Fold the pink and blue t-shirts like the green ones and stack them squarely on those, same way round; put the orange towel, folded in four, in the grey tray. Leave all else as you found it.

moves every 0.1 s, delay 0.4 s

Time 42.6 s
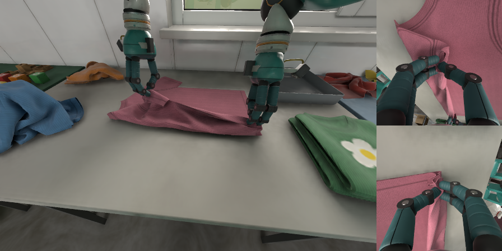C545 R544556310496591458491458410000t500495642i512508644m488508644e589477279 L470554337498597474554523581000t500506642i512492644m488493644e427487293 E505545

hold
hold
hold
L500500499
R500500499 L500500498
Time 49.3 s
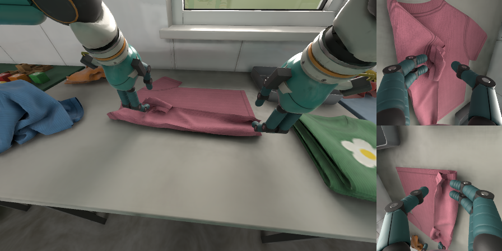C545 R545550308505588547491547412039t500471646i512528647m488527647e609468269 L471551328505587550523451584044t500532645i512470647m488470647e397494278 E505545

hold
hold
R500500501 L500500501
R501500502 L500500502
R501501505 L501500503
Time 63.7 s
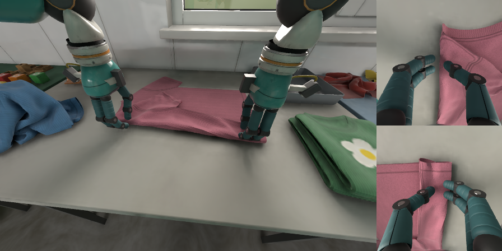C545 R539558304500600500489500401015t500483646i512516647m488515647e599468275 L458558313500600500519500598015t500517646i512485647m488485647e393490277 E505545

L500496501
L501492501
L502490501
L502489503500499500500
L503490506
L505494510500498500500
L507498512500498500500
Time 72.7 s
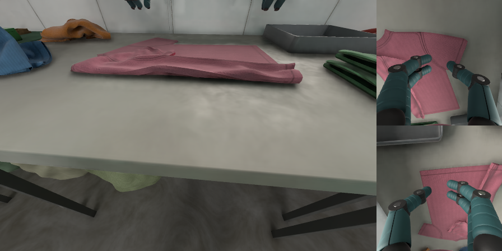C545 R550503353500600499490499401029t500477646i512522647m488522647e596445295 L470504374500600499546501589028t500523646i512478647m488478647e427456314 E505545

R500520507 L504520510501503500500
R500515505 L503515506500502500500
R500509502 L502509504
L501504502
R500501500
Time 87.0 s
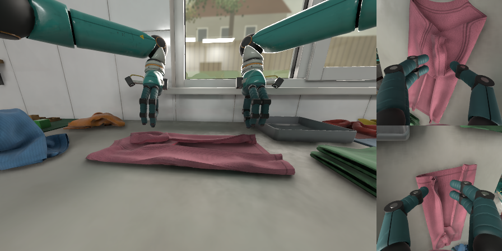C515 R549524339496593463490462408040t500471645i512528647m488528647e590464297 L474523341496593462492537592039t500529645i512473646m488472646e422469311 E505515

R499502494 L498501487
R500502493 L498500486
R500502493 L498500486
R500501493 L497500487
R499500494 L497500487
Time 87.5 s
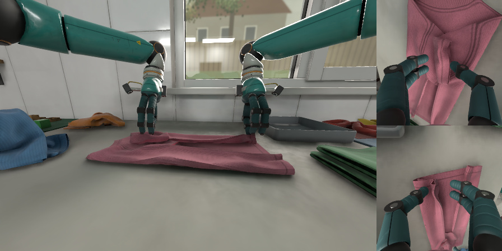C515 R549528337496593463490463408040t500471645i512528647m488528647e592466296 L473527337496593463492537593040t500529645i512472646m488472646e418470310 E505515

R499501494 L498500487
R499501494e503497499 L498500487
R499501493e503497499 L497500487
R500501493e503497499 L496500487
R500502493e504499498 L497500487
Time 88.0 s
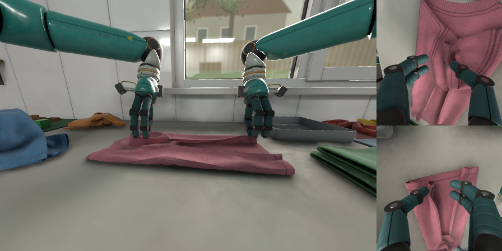C515 R549529333496593463490463408040t500471645i512528647m488528647e594466295 L472527329496593463492537593040t500529645i512472646m488472646e412470308 E505515

R500502493 L497502486
R499502493 L497501487
R499502494 L497501487
R500502494 L496501488
R500501495 L497501490
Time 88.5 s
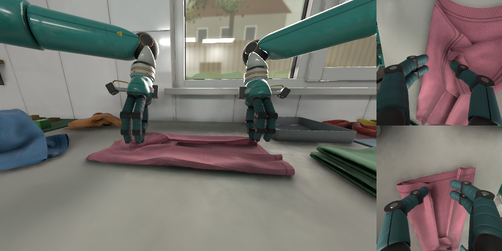C515 R548530329496593463490463408040t500471645i512528647m488528647e597465294 L470528321496593463492537593040t500529645i512472646m488472646e407470306 E505515

R499501496 L498501493
L499501496
hold
hold
hold
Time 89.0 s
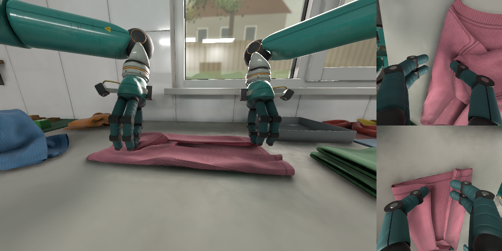C515 R548531327496593463490463408040t500471645i512528647m488528647e599466293 L469528316496593463492537593040t500529645i512472646m488472646e404470304 E505515

hold
L500498500
L501495500500499501500
L501491501500497501500
L502488501500497501500
L502485501500496502500
L504484503500496502500
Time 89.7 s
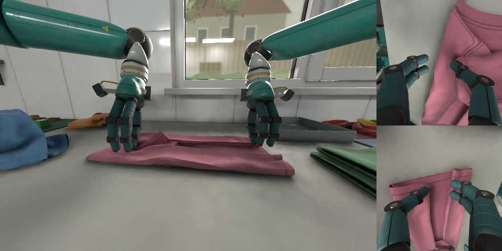C515 R548531326496593463490463408040t500471645i512528647m488528647e599466293 L468528315496593463491537593040t500529645i512472646m488472646e404469304 E505515

L506487507500497501500
L508492511500498501500
L510496514
L511499515
L510500515
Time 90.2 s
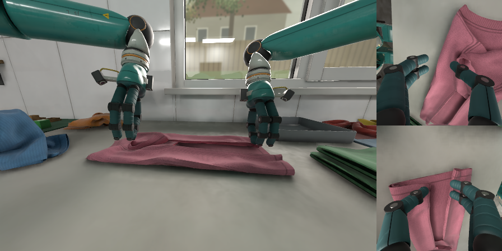C515 R548531326496593463490463408040t500471645i512528647m488528647e599466293 L470521316496593463485536592040t500529645i512472646m488472646e406466305 E505515

L510500515
L511499515
L511499515
L510500515
L510501515
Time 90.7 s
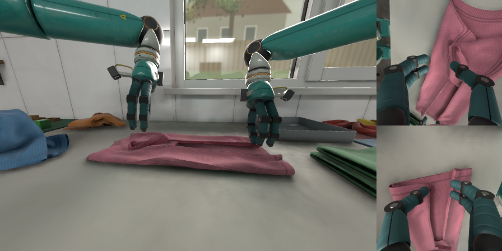C515 R548531326496593463490463408040t500471645i512528647m488528647e599466293 L476519325496592462483537592040t500529645i512472646m488472646e414466308 E505515

L510502514
L509505512
L506511506
L503516500
R500500499 L502516495
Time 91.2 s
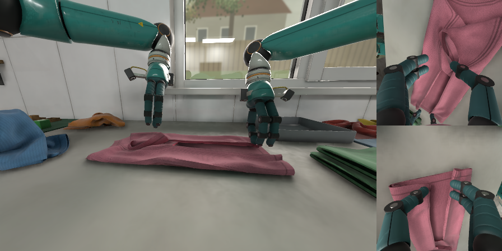C515 R548531326496593463490463408040t500471645i512528647m488528647e599466293 L482519333496592462483537592040t500529645i512472646m488472646e423467311 E505515

L503513491
L503508487
L503504484
L503502482
L503503482
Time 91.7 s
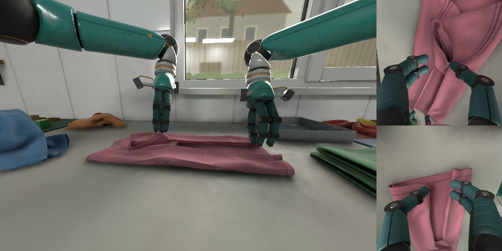C515 R548531326496593463490463408040t500471645i512528647m488528647e599466293 L484526332496593462483536592040t500529645i512472646m488472646e425471312 E505515

L503504484
L502503487
L501502491e496498499
L501501494
hold
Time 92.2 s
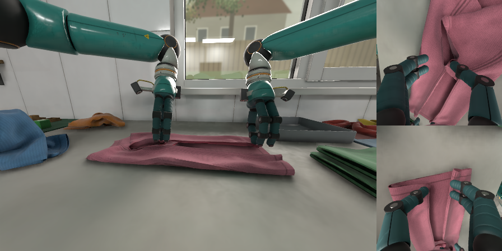C515 R548531326496593463490463408040t500471645i512528647m488528647e599466293 L485528324496593463483536592040t500529645i512472646m488472646e421472311 E505515

hold
hold
R501497499501501499500 L501497500500501499500
R502493498502503498500 L501493501502503499500
R502487496505505498500 L503486502504505498500t500499500
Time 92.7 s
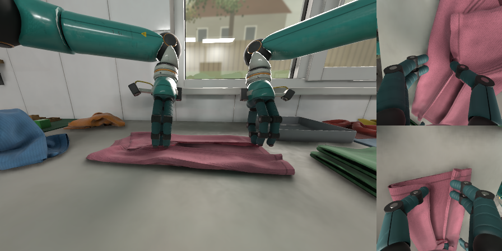C515 R548531326496593463490463408040t500471645i512528647m488528647e599466293 L486529321496593463483536592040t500529645i512472646m488472646e420471311 E505515

R503482493508508497500i500499500m500499500 L505481503505508497500
R504479490510510496500t500501500 L507477504506510496500t500496500i500503500m500502500
R504480489510511496500 L509477505507511495500t500499500i500500501m500499500
R503486490508513497500e514484487 L513483506506513496500i500501500m500501500
R502493491506514498500i500499500m500499500 L516491507504516497500
R502496492505515499500 L519495508503517497500
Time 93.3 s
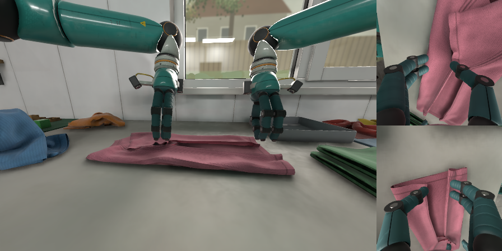C515 R549524324497596472480472406039t500471645i512528647m488528647e605460288 L487522322496595469494531595039t500528645i512472646m488472646e421467311 E505515

R502498491505515499500 L520496509502516497500
R501498491505515499500 L520496509503516497500
R501498490505515499500 L520497508503517496500
R500498490506515499500 L520497508503516496500
R501498490506515499500 L520497509503516497500
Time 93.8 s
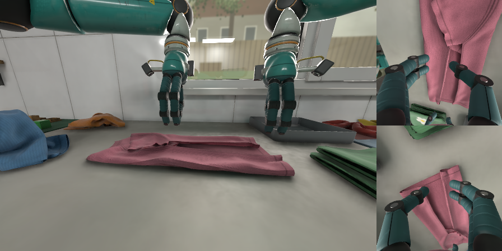C515 R550519319496599488453488413038t500472645i512526647m488526647e612455282 L497516326496598478525522594037t500528645i512474647m488473646e429464312 E505515

R501498490505515499500 L520496509503516497500
R501498490505515498500e504491493 L520497508503517496500
R500499491505515498500 L520498508503517496500
R500499491505515499500 L520499508503516497500
R499500492505515499500 L520499507503516497500
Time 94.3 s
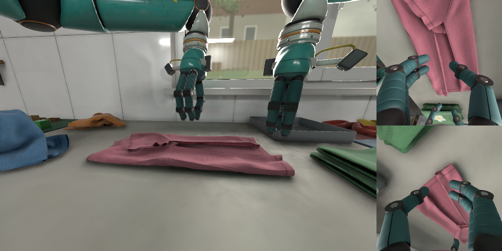C515 R551518314497600500430498429037t500472645i512526647m488526647e616452277 L508514331496599484554515583037t500528645i512474646m488473646e440463313 E505515

R498501494505515499500 L520501506503516497500
R497502496504514500500 L519503506503516498500
R497502497503513502500 L520504505502517498500
R496503497502513502500 L520506504502517498500
R495504498502513502500 L520507503502516499500
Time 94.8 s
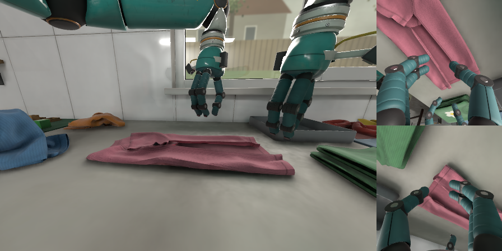C515 R550518310501600509414505449037t500472645i512526647m488526647e617449275 L517513335498599490575508565037t500528645i512474646m488473646e450463313 E505515

R494505499502513502500 L520507503502517499500
R495505500502512502500 L520507503502517499500
R495505500502512502500 L520509503502517499500
R494505499502513502500 L520509503502516499500
R494505500502513502500 L520508503502516499500
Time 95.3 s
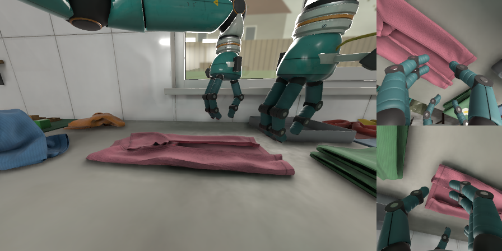C515 R548519308501599514404505472037t500472645i512526647m488526647e617450276 L528516337498600493592504539037t500528645i512474646m488473646e462464311 E505515

R495504500502513502500 L520508503502517498500
R495504500502511501500e495499505 L518507503502515498500
R495504499502510501500e494498505 L515506502502513499500
R497502500502507501500 L511504502502509500500
R498501500501504501500 L507503501501505500500
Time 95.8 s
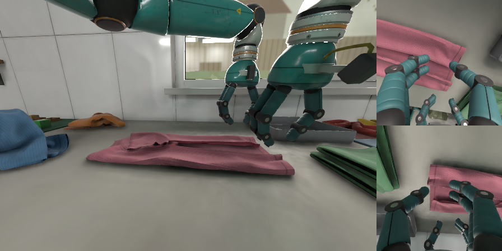C515 R545522309501598519400502499037t500472645i512526647m488526647e615452278 L540521339499600497600501505037t500528645i512474646m488473646e473466307 E505515

L503502500
L500501500500501499500
R500500500 L500500500
L500500500500500500500
hold
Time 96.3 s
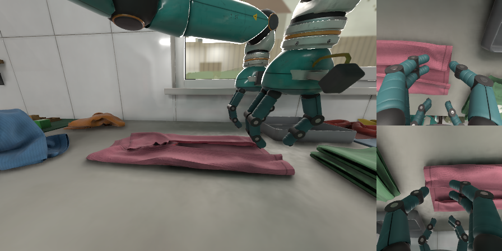C515 R543523308502598521401500510037t500472645i512526647m488526647e613451280 L545523340500600499600500490037t500528645i512474646m488473646e480467305 E505515

hold
R500501500 L500501500
R500503500 L500503500
R501507500500500501500 L499507500
R501510500500500502500 L499509500
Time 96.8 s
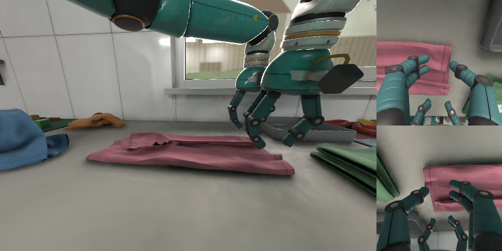C515 R543523308502598521400500510037t500472645i512526647m488526647e613451280 L545523340500600499599500490037t500528645i512474646m488473646e479467305 E505515

R501511500500500502500 L499511501500500501500
R501513499500500502500 L499513501
R502513500501499502500 L499514500
R502513500500499502500 L499514500
R501512500500500502500 L499512500
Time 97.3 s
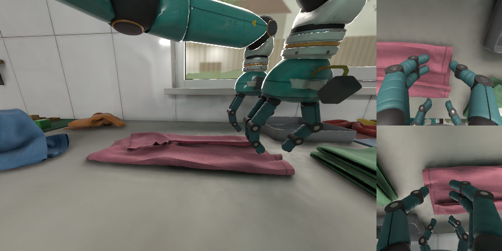C515 R544528308500598521401498510037t500472645i512526647m488526647e614454280 L545527340499600499599501490037t500528645i512474646m488473646e479469305 E505515

R501510500 L499510500500500501500
R501507500500500501500 L500507500
R500505500 L500504500
Rt500501500
hold
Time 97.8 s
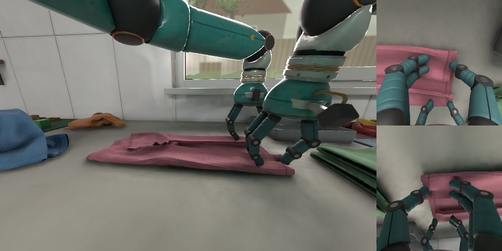C515 R544534308497598521401495510037t500472645i512526647m488526647e616458279 L545534340499600499599501490037t500528645i512474646m488473646e479472305 E505515

L500502501
hold
L500501500
Rm500499499 Lt500498500i500501500m500502500
R500503500t500503500i500497500m500496499 L499503500t500496499i500503499m500503499
R499505500t500508498i500494499m500493498 L498504500t500490497i500508498m500507498
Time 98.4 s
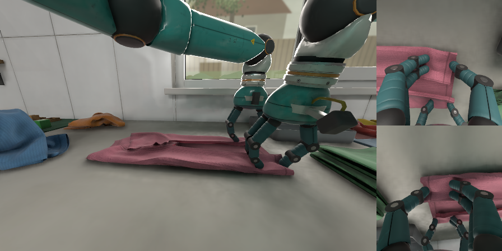C515 R544535308496598521401494509036t500473645i512526646m488526647e616458279 L545534340498600499599502490036t500527645i512474646m488473646e480473305 E505515

R498505500t500515496i500489497m500489497 L497504501t500484495i500513497m500512497
R498504500500500500500t500520493i500484495m500484495 Lt500480493i500516496m500515496
R499503500 L499502501t500484494i500513496m500513496
R499502500t500508498i500491499m500492499 L499501500t500492498i500509498m500509499
R498501500t500501501i500496501m500497501 L498501500t500498501i500504500m500504500
Rt500500501i500498501m500499501 L498501500t500500502i500502501m500502501
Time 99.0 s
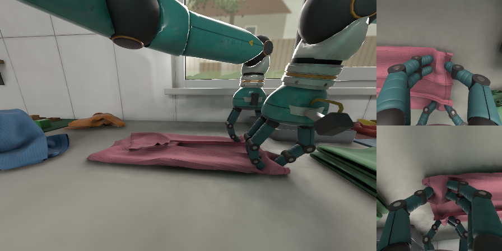C515 R544535309496598521401494509012t500487641i512517644m488515643e616459279 L544535340498600499599502490009t500511640i512486643m488485643e479473305 E505515

R499502500t500499501i500500501m500499501 L498501500t500500502m500501501
R498502500t500499502i500501502m500500501 L498502500t500500501i500501501
R498502500t500499502 L497502500500500500500t500500501m500501501
R498502500t500501500i500500501m500499500 Lt500499500
R498503500t500504499i500498500m500496499 L497503501t500498500i500502500m500502500
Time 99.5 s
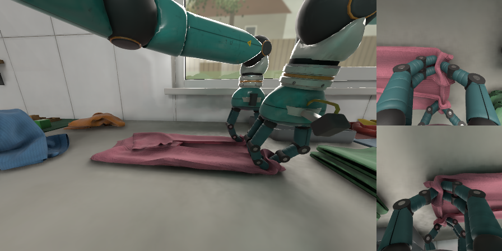C515 R543535309496598522401494509004t500489642i512511643m488511644e615459280 L543535340498600500599502490005t500510643i512489644m488488644e478473306 E505515

R497503500t500506498i500496500m500495499 L497503501t500495499i500504499m500504499
R497503500t500513494i500491497m500489496 L496503501t500487494i500510496m500510496
R496503501t500519490i500486494m500485493 L496503501t500480489i500516493m500516493
R496503501t500520490m500485493 L495503501t500480489i500516493
R496503500 L495502501
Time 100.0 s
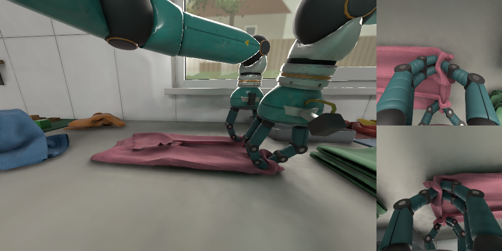C515 R542535309496598522401494509002t500490643i512509644m488509645e614459281 L542535340499600500599501490003t500510643i512490645m488489645e476473306 E505515

hold
Ri500486494m500485493
hold
hold
hold
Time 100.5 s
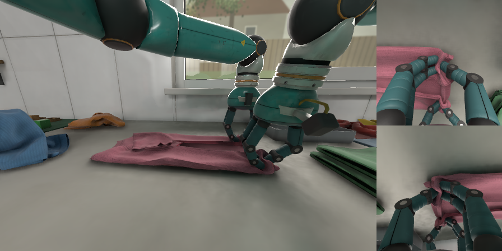C515 R540535309496598522401494509000t500491643i512508644m488508644e613460282 L540535340499600500599501490001t500509643i512491644m488491644e474473307 E505515

R499500500 L499500500
R499496500 L499496500
R498489501 L497488501
R496482501500500499500 L496481501500500499500m500515493
R492477501500500498500t500519489e491484506 L492477501500500498500
R488476501501501497500 L488476501500500497500
R484476501501501497500 L484476502499500496500
R482479501500501496500 L482479502499500496500
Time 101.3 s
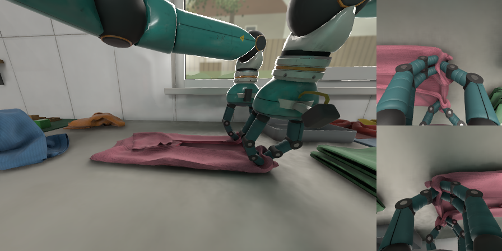C515 R539529309497598521401495509000t500491643i512508644m488508644e612457282 L539529340499600500599501490000t500508643i512491644m488491644e472471308 E505515

R480480502501501496500 L480480502499500495500
R478482502501502496500 L479482502499500495500
R477484502501502495500 L477484503499500495500
R476485502501501494500 L476485503499500494500
R475487503501501495500m500485493e465486511 L475486503499500494500
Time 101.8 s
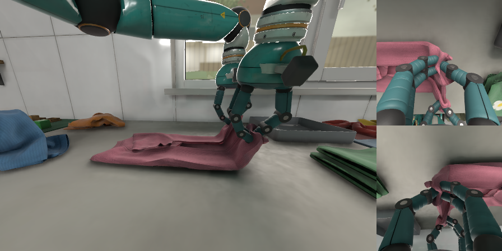C515 R531519310503597523401501511000t500491643i512508644m488508644e602450288 L531518341506600499599494490000t500508643i512491644m488491644e458466312 E505515

R474488503501502495500e464488510 L474488502499500494500
R474490502501502494500e462490509 L473490502499500494500
R472491503502501494500 L473491503499500493500
R472494503502502494500 L472494503499500493500
R472494503501502495500 L472494503499500493500
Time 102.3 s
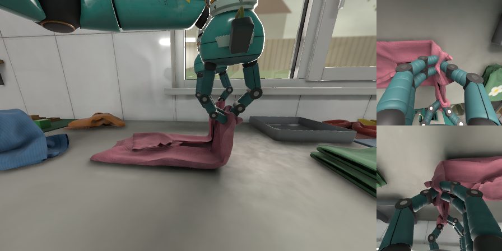C515 R518510311513596524402510514000t500491643i512508644m488508644e584443295 L518510343517599498598483490000t500508643i512491644m488491644e440464314 E505515

R472496503501501495500 L471496503499500494500
R472497503502501494500m500485493 L472497503499500494500
R472499503502502494500 L472500503499500493500i500515493
R471501503501502494500 L471501503499500493500
R471503503501502494500 L471503503499500493500
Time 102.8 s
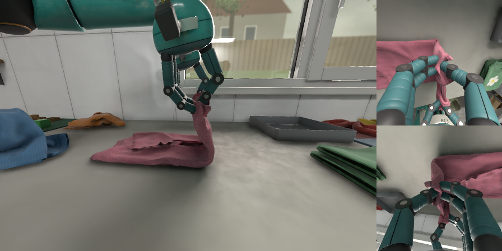C515 R503506313524594526404520517000t500491643i512508644m488508644e562440298 L503506344529596497595471491000t500508643i512491644m488491644e422466311 E505515

R472505502502501494500 L472504502499500493500
R472507502502501495500t500520489e461506492 L472506502499500493500
R472508503502502495500e460508490 L472508503499500494500
R474510503502502495500e462511489 L474511503499500494500
R475513503501501495500e464514488 L474513503499500494500
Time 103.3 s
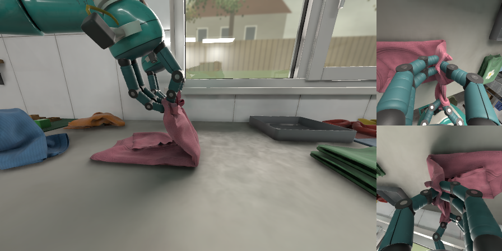C515 R488507315536589527407531521000t500491643i512508644m488508644e540442297 L488507346541591495590458491000t500509643i512492644m488491644e405470305 E505515

R476516503501501495500m500485493e464516486 L476516502500500494500
R478518502501501496500i500485494 L479517502500500494500
R481522501501501496500 L481522501499500495500
R485523501501500497500 L484523501499500497500
R489523501501500498500 L490523501500500498500
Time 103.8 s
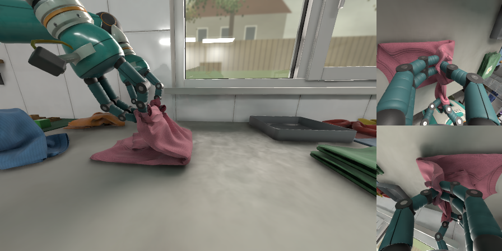C515 R472514317546584527412540525000t500491643i512508644m488508644e519449290 L473514347553585495584447492000t500509643i512492644m488491644e393475296 E505515

R493520501 L494520501
R497515501501500500500m500485493 L497515501500500499500
R499509500 L499509500
R500504500 L500504500
R500501500
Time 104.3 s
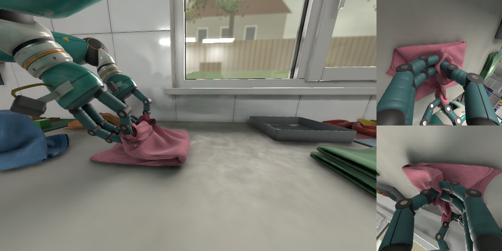C515 R466525317550582528414544526000t500491643i512507644m488507644e508460284 L466525348557582494582443492000t500509643i512492644m488492644e388480292 E505515

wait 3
R499500500 L500500500
R498501500 L498501500
R496502500 L496502501
R494502500 L494502501
R493502499 L493502501
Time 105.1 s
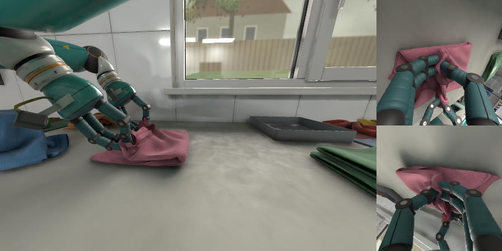C515 R466527317550582528414543526000t500491643i512507644m488507644e507462284 L466527348557582494581443492000t500509643i512492644m488492644e388482292 E505515

R492502499 L493502501
R494502500 L496501501
L497501501
R499501500
R499500500
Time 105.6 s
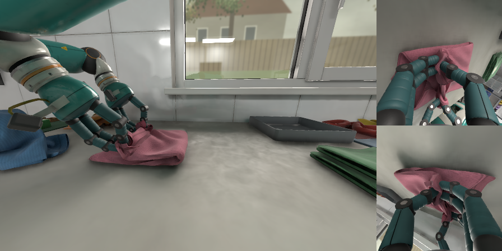C515 R463528317550582528414543527000t500491643i512507644m488507644e503464281 L463528348557582494581442492000t500508643i512492644m488492644e387482291 E505515

hold
hold
hold
R503498499t500518490i500487494m500487494 L504497499t500483491i500513494m500512494
R507497498t500508496i500496498m500495498 L507495499t500493497i500504498m500504498
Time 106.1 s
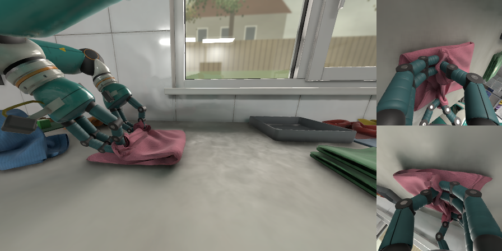C515 R462528317550582528414543526000t500491643i512507644m488507644e502465280 L463528349557582494581442492000t500508643i512492644m488492644e387482290 E505515

R508496498t500493501i500509501m500509501 L507495499t500508502i500492502m500492502
R506497498t500492502i500509502m500509502 L505497500t500510502i500491502m500491502
R505497498t500482502i500518502m500518502 L505497500t500519503i500482502m500483502
R505498499i500513501 L504497499i500487501m500488501
R503499500t500491500m500509500 L503498499t500508500i500492500
Rt500498500i500503500m500503500 Li500498500m500498500
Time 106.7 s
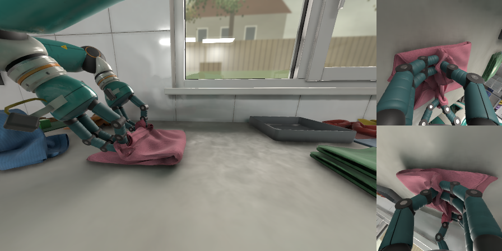C515 R465527316550582529414543526010t500486644i512513645m488513645e506462283 L465526348557582494581443492010t500514644i512487646m488486646e388481291 E505515

hold
R500500500
hold
R500499500m500499500
R499497499 L498497500
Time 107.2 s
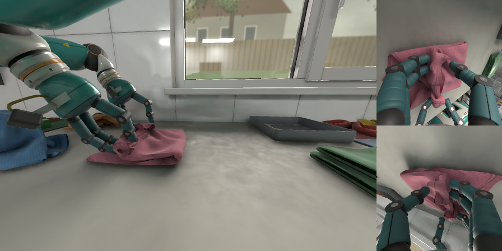C515 R466526316550582528414543526036t500473645i512526647m488526646e507461284 L466526348557582494581442492035t500527645i512474647m488474647e388481292 E505515

R497494499500500501500 L496494501
R494488497500499503500e500488499 L492488501
R492483497500498505500 L490483501500500501500
R496483497500497508500m500501500 L494483501501500505500
R501486499500497510500t500499500 L501487500501500510500i500499500m500499500
R505490501500496510500 L508490499501500514500
R507492502499496511500i500501500m500501500 L511493499501500516500
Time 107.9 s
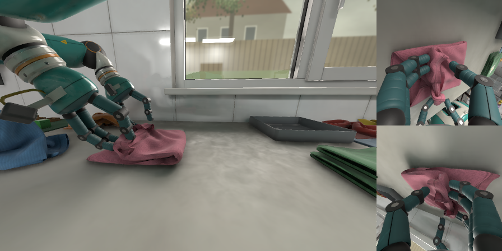C515 R463522315546584529412540525035t500473645i512526647m488525646e508457284 L463521349557582494582443492035t500527645i512474647m488474647e387479291 E505515

R508494501499496511500 L511494499502501516500
R509494501499496511500t500499500m500501500 L512494499502501516500t500501501i500499500m500499500e520485515
R509494501499497511500i500501500 L512495498501500516500
R509494502499497511500i500501500m500501500 L512495498501500516500t500501500
R509494502499496511500e530494509 L512495499502500516500
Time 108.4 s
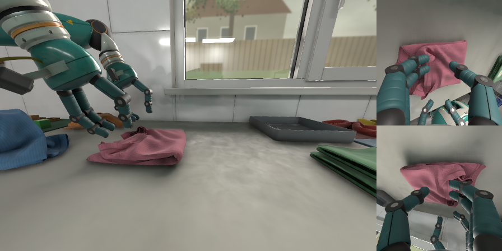C515 R465517315529590532405524519037t500473645i512526647m488526646e523450292 L466516348538592496592462491036t500527645i512474647m488474647e394472297 E505515

R509494502499496511500t500499500i500501500 L512495499502500516500t500501500i500499500m500499500
R508495502500496510500 L511495499502500514500
R506496502500497508500 L509495499501500512500
R504497501499498506500 L506497499501500509500
R503499500499499504500 L503499499501500506500
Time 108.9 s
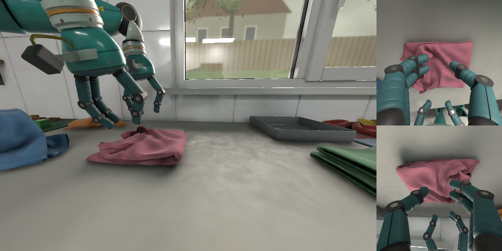C515 R469513316507594532401504512039t500472645i512527647m488527647e540446298 L471513347509600499599491490038t500528645i512473647m488473647e408466306 E505515

hold
L501500500
L500500500
hold
hold
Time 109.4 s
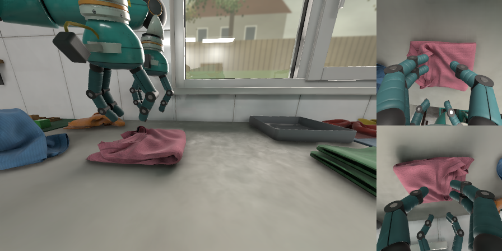C515 R472512317494595531401492508040t500471645i512528647m488527647e548447300 L474512347491600501599509490040t500529646i512472647m488472647e415463309 E505515

R500500501501499501500 L500501500500500501500
R499502503502499503500 L499502500499500503500
R499504505503498506500 L499504500499500507500e509493502
R498506507504497509500 L498506499500500510500e513487503
R498508508506495511500 L498507499500501512500e515487503
R498510509507495512500 L496509499500501513500e519487504
